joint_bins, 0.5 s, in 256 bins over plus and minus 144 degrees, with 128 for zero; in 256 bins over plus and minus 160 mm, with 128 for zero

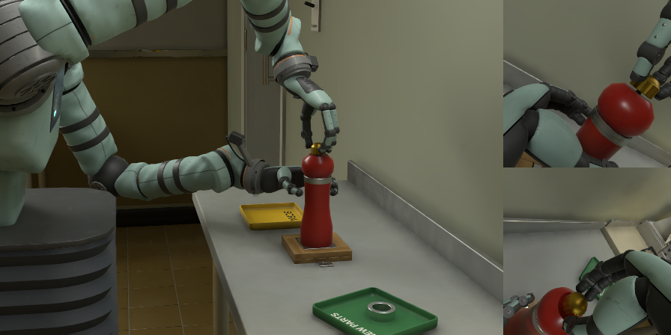R joints 127 21 -113 79 137 -106 173, 524 -25 192, 0 0 -100, 41 -91 0, 28, tips 13 19 104, 20 60 106, 5 59 105. L joints 25 19 -33 104 15 -26 109, 524 -18 111, 26 -96 -12, -97 -26 0, 54, tips 13 -6 104, 20 -72 106, 5 -73 105. Torso joints 227. Base. Camera 206 -1168 428, 17 96 -23, 98 -18 0

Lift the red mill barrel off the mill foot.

128 128 128 128 128 128 128 54 128 132 128 128 123 128 128 124 128 128 128 128 128 128 128 128 172 128 128 128 128 128 128 128 128 128 128 128 128 128
